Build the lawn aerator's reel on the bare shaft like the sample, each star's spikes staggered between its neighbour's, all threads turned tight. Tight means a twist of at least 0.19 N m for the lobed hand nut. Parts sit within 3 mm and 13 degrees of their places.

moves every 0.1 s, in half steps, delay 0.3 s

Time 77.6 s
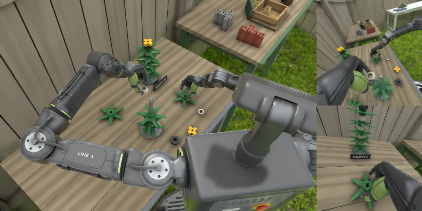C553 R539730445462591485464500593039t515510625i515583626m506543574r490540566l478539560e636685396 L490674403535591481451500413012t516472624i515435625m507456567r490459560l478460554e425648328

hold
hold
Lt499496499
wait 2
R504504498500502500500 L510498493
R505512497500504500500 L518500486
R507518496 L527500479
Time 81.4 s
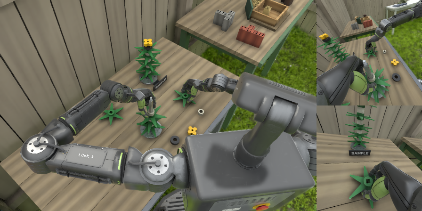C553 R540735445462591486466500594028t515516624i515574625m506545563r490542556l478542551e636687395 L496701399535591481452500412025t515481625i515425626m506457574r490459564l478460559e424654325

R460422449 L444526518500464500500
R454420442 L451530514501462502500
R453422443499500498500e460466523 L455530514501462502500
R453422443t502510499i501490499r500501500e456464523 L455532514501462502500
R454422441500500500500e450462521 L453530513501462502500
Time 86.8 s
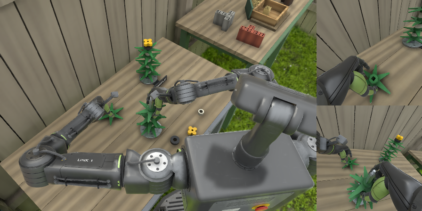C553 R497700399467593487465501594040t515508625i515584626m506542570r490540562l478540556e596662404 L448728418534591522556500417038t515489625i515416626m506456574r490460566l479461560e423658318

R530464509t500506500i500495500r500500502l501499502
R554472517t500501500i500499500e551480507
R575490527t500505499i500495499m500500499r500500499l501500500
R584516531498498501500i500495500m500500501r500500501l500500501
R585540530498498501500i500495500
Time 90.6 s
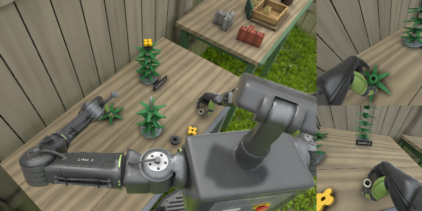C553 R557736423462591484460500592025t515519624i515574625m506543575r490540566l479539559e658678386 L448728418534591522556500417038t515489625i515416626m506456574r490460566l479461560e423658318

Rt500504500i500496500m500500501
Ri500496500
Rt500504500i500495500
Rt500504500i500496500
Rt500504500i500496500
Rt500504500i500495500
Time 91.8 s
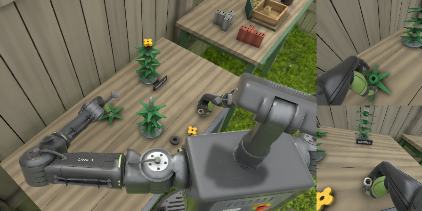C553 R557737422462591484460500592012t515528624i515565626m506543574r490540566l479539559e658679386 L448728418534591522556500417038t515489625i515416626m506456574r490460566l479461560e423658318

Rm500500497l501500498
Rm500500497r500500497l500500498
hold
R502496499m500500497r500501497l500500498
R502490499
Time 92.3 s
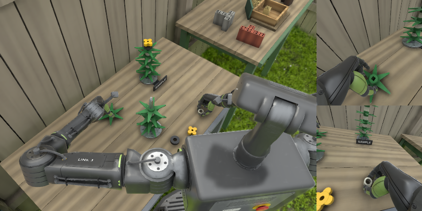C553 R557737422462591484460500592011t515529624i515565625m507543569r490540561l479539555e658679386 L448728418534591522556500417038t515489625i515416626m506456574r490460566l479461560e423658318

R502478499m500500497r500501498l500501498
R504464498
R498454496
R480440492500498500500m500501499r499501499l500501499e491468518
R458432484
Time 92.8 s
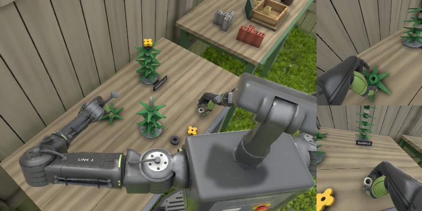C553 R557733422462591484460500592011t515529624i515565625m507543564r490541557l479540552e659677387 L448728418534591522556500417038t515489625i515416626m506456574r490460566l479461560e423658318

R439426478500496500500
R428424474500494500500m500501499r500502499l500501500
R425424473500494500500
R424424472500494500500e429464541
R424424472500494500500e427458538
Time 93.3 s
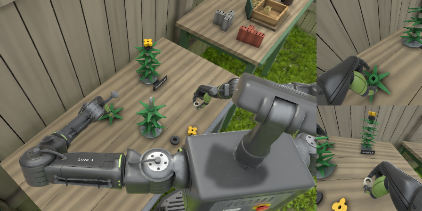C553 R547717419463591483458500591011t515529624i515565625m507544563r490542556l478541551e654671392 L448728418534591522556500417038t515489625i515416626m506456574r490460566l479461560e423658318

R425426473500494500500e424456532
R425424473500494500500
R425424473500496500500
R427424472501496502500
R430428473501494502500
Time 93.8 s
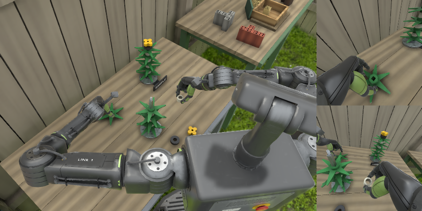C553 R526697412464591481453500588012t515529624i515565625m507545563r490543556l478542551e634662402 L448728418534591522556500417038t515489625i515416626m506456574r490460566l479461560e423658318

R439438478
R451448483500496500500
R469464487
R482478491
R493490495
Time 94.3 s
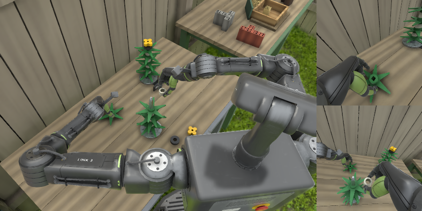C553 R506678405465591479449500586012t515529624i515565625m507545563r490543556l478542551e611649406 L448728418534591522556500417038t515489625i515416626m506456574r490460566l479461560e423658318

hold
hold
hold
hold
hold
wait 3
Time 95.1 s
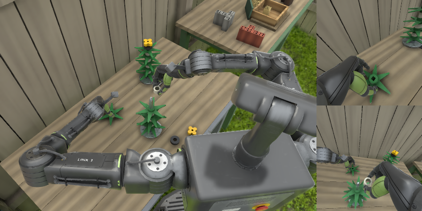C553 R503675404465591479449500586012t515529624i515565625m507545563r490543556l478542551e608648406 L448728418534591522556500417038t515489625i515416626m506456574r490460566l479461560e423658318

R498498492 L506504499501500502500
R491498487 L509510500
R479500477e471490497 L511516499
R474502471 L506520499
R481508476 L504522498
R491516487 L502520499t500498500
R499520494 L502512499t500493500i500504500m500500499r500500499l500500499
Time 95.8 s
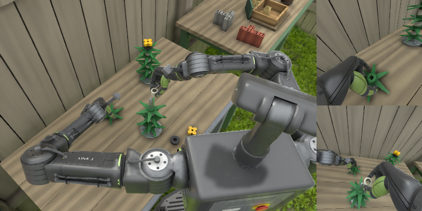C553 R499676401465591479449500586012t515529624i515565625m507545563r490543556l478542551e605647405 L449731418534591523556500417038t515489625i515416626m506456574r490460566l479461560e424658319

R503522496 L504506498t500494500m500500501r499500500l500500499
R504522498 Li500504500m500500501r500500501l500499500
R502524499 L502498499t500496500i500505500m500500501r500500501l500500501
R501534497 Lt500501500i500505500
R502542499 Li500505500
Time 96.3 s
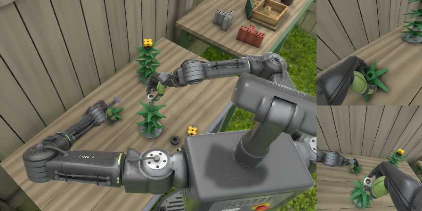C553 R497682398465591479449500586012t515529624i515565625m507545563r490543556l478542551e602650405 L449736418534591523556500417031t515484625i515420626m506457575r490460566l479461559e424660321

R504538498 Lt500497499i500504499m500500499r500500499l500500499
R504530498 Lt501490499i501507499m500500497r500500497l501500498
R503522496e500508500 Lt501487498i501508498l501500497
R502514499t501507498i501493498 Li501508499m500500497r500500497
R502508499t500502500i500498500 Li501510499m500500497r500500497l501500497
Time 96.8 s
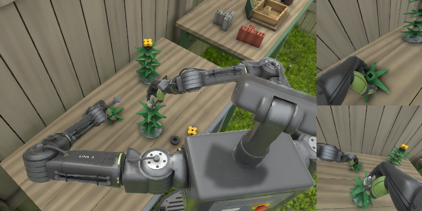C553 R497692398465591479448500586012t515529624i515565625m507545563r490543556l478542551e602656406 L449736418534591523556500417029t515484624i515424625m506456574r490460565l479461559e424660321

R502504499t500499500i500501500 Lm500500497r500500497
Rt500497500i500503500 Lm500500497r500500497l501500498
Rt500495500i500505500 Lm500500497r500500497l500500498
Rt500491500i500509500m500499505r500498504l501498503
Rt500494500i500506500m500498507r500499503l500499503 Lm500500497r500499497l500500498
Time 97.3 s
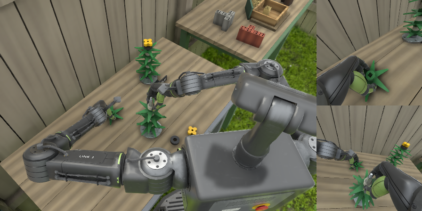C553 R497694399465591479449500586014t515527624i515566626m507545563r490543556l478542551e602657406 L449736418533591523556500417026t515482624i515424625m506456569r490460561l479461555e424660322

Rm500499508r500498507l501498505
R504496498m500500506r500499504l500499503 Lm500500497l500499498
R504488498m499500504r500500504l500500502 L501488497
R510480502m499500503r500500502l500500502 L502476499m500499498r499499499l500499499
R527474513r500500502 L502462499
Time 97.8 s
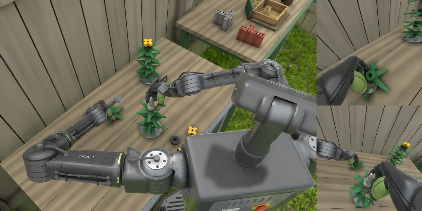C553 R497694399465591479449500586024t515520624i515574626m507544571r490541562l478540556e602657406 L449736418533591523556500417027t515482624i515424626m506456565r491460557l479461552e424660322

R550476523t500494500i500506500m500500501r500500502 L506452499
R575494520503502496500t500493500i500507500r500500502l501500502 L514440502500512500500r500498499l500499499
R590516508504504491500r500499501e568498501 L524434503500524500500
R586544487506506486500r500499501e555504498 L530434505500534500500
R572564469508508485500l500499501e530510498 L534440505500538500500
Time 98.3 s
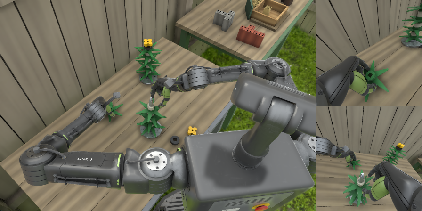C553 R507690402466592480449500586031t515515624i515579626m506543574r490541565l478540558e612655406 L450726418534591521553500415027t515482624i515424626m506455563r490458556l478459551e423658318

R549580455509508482500e500528500 L534444505500538500500
R528586445509508482500e467534501 L537442506500538500500
R510588441508508485500e444540500 L538442508499540498500
R503588445508508485500e436548497 L537446506499540498500
R501576454507506487500e441540495 L537442506502538499500
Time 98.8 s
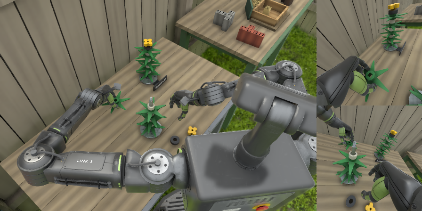C553 R523706396477596488455500589035t515513624i515581626m506543574r490540566l479539560e620658406 L458711419539592511526501403027t515482624i515424626m506455563r490457556l478459551e423656318

R500562466504504491500 L539442505500538500500
R501544479 L539444505500538500500
R502526490 L539442507500538500500
R503512496 L539444505499538498500e510482540
L538448503499538498500e511480544
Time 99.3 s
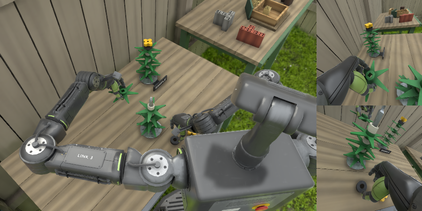C553 R524727384487599494460500591035t515513624i515581626m506543574r490540566l478539560e606669405 L468697420540591496490500401027t515482624i515424626m506455563r490457556l478459551e424653325

L537450501500538500500
L538454499500538500500
L538456496500538500500
L539460493500538500500
L538464491499538498500
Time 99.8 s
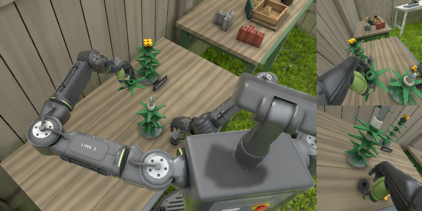C553 R524729384487599494460500592035t515513624i515581626m506543574r490540566l478539560e605671404 L478683421536591481452501412027t515482624i515424626m506455563r490457556l478459551e428648338

L539468489499538498500
L539474484500538500500
L540478482500538500500
L540486477500538500500e518490531
L538492474500536500500e516492527
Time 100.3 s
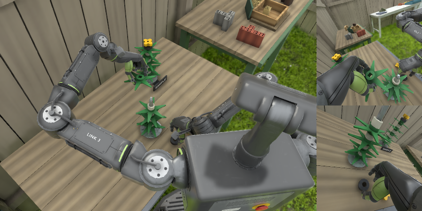C553 R524729384487599494460500591035t515513624i515581626m506543574r490540566l478539560e605671404 L488674418527591470424501435027t515482624i515424626m506455563r490457556l478459551e432646349

L533498472500532500500e513498520
L527504475499526498500e510500515
L519504481499516498500e506504512
L511502487500510500500e503504505
L507500492
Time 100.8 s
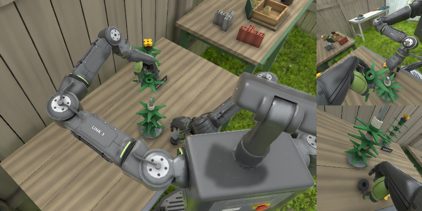C553 R524730384487599494460500592035t515513624i515581626m506543574r490540566l478539560e605672404 L496674411517591463408501461027t515482624i515424626m506455563r490457556l478459551e436645356

hold
hold
hold
hold
hold
hold
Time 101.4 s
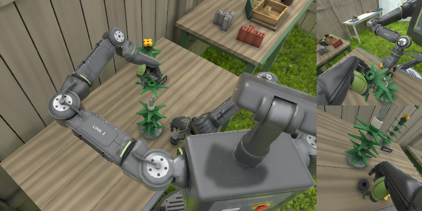C553 R524729384487599494460500591035t515513624i515581626m506543574r490540566l478539560e605671404 L497674410515591462406501465027t515482624i515424626m506455563r490457556l478459551e436645356

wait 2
R502504499502500499500 L502496490501500502500
R502512499 L502498478504500503500
R501520497 L501498463505500502500
R500524496500502500500 L499498451508500503500
R501524497 L501500454508500503500
R504520498t500501500i500499500 L501504463505500502500
R503514501t500506500i500495500m500500499r500500499l500500499 L503510480
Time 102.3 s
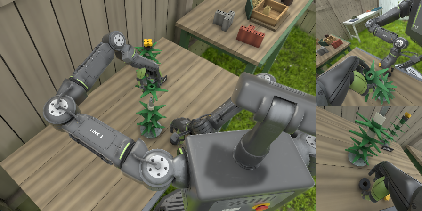C553 R524733384487599495460500592035t515513624i515581626m506543574r490540566l478539560e605673404 L497675404514593465406501465027t515482624i515424626m506455563r490457556l478459551e434646353

R502508499t500505500m500500501r500501500e496498500 L503516494
R502504499t500505500i500495500r500501500 L502518499
Rt500504500i500495500m500500501r500500501l501500500 L501518497
Ri500495500 L501520497
R503500496t500504500i500494500 L503522496
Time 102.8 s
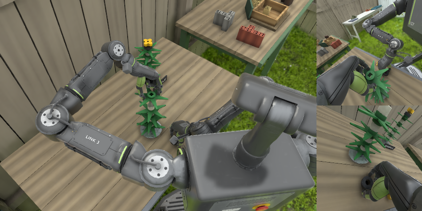C553 R524737384487599495460500592028t515517624i515577626m506543574r490541566l478539559e604675403 L497679399513594468406501465027t515482624i515424626m506455563r490457556l478459551e430648346

Rt500504500i500494500 L504524498
Rt500504500i500494500 L504526498e499504498
Rt500499500i500497499 L502522499e499502498
Rt500503499i500493498m500500499r500500499 L502514499t500493499i500508499
Rt500508499i501489498m500500497r500500497l500500498 L504508498t500498500i500503500
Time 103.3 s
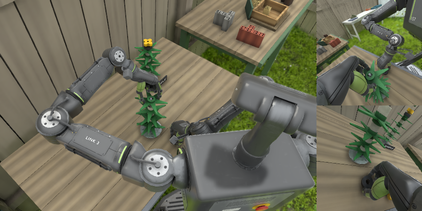C553 R523737384487599495461499592022t515522624i515574626m506543575r490540567l479539559e604675403 L497686398513594468406501465027t515482624i515424626m506455563r490457556l478459551e430650345

Rt500510498i501489498 L503504496t500501500i500499500
Rt501510498m500500497r500500497l501500497 Lt500503500i500497500
Rt501511498m500500497r500500497 L502498499t500505500i500495500
Rm500500497r500500497l501501497 Lt500507500i500493500m500501505r500502504l500501501
Rm500500497r500500497 Lm500502507r500501504l501502505
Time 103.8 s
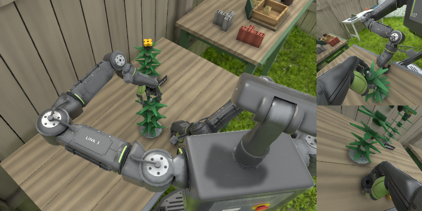C553 R524737384487599495460500592021t515522624i515571625m506543572r490540564l479539558e604676403 L497689398513594468406501465029t515483624i515422626m506455563r490457556l478459551e430651345

Lt500503500i500498500m500502508r500502507l500501504
R502498499t500510498m500500497r500500497l500500498 L502496499m500500506l501501506
R503490496 L502488499m500499504r500500504
R505480493m500500497r500501497l500501498 L502478499m500499503r500500502l501500504
R505466493 L497468513t500499500r500500502l500500502
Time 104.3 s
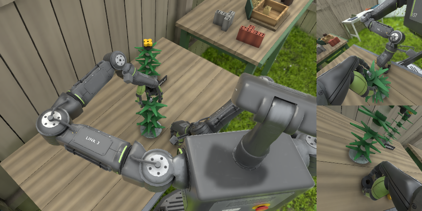C553 R524737384487599495460500592021t515522624i515572625m506543568r490540560l479540554e604676403 L497689398513594468406501465038t515490624i515416626m506458570r490459562l478460555e430651345

R506452499t500508499i501491499m500501498l500501499 L491462531
R511438517500496500500t500505499i501494499r499502499l500501500 L482472561r500500501
R520430539500492500500t500504499i501495499m500501501r499501501l500500501e542442512 L476490584r500500501e530492559
R528422558500490500500m500500502l500500502e562432511 L475508596e540496569
R530420568500488500500m500500503r500500502e572434503 L479522594e547502568
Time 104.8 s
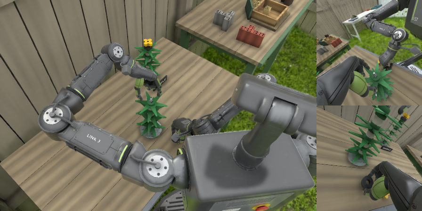C553 R525727384488599495459500591021t515522624i515572626m506544564r490541557l479541552e606670405 L494682406513594468406501465038t515490624i515416626m506457574r490459565l479461559e433649350

R528418571500486500500i500496500r500500502e573440498 L483526581
R523418571500486500500 L486522564
R514414570501488502500 L491514543
R504412568501488502500 L495508525
R489412566500486500500e508452494 L498502510
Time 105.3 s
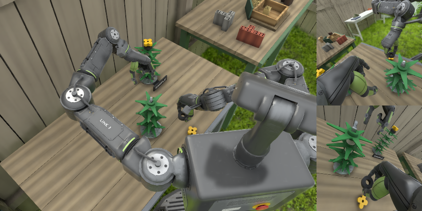C553 R531708401489599493450500587022t515521624i515572626m506544567r490542559l478541553e621656406 L489686428513594468406501465038t515490624i515416626m506457574r490460566l479461559e442649364

R472414559500486500500e483454498
R447420537501486502500t501505500i501494499m500500501l501499501
R427430511501484502500i501495499
R417450480500484500500i501494499
R414466456502484499500t500505499i500495499
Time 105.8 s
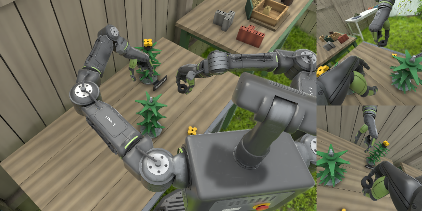C553 R528685418489599492440500580022t515521624i515572626m506544567r490542560l478541554e627643404 L488688433513594468406501465038t515490624i515416626m506457574r490460566l479461559e447650370

R426482448502488499500e426484496
R444490452501492502500e447486494
R466496466501494502500i501495499
R482498478
R493498490
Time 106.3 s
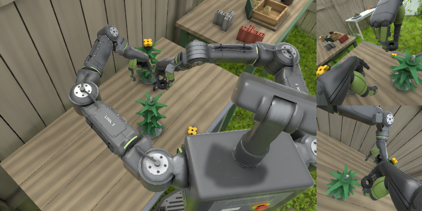C553 R505675409491599491430500571022t515521624i515572626m506544568r490542560l479540554e604636403 L487688433513594468406501465038t515490624i515416626m506457574r490460566l479461559e447650370

hold
hold
hold
hold
hold
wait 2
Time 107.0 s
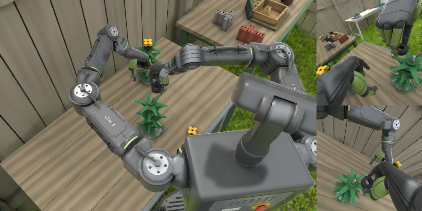C553 R502676407491599491428500570022t515521624i515572625m506544568r490542560l479540554e601636403 L487688433513594468406501465038t515490624i515416626m506457574r490460566l479461559e447650370

hold
R498498492
R494498485
R486498473
R480500465
R480504465
R486510473
R494514485
R501518493
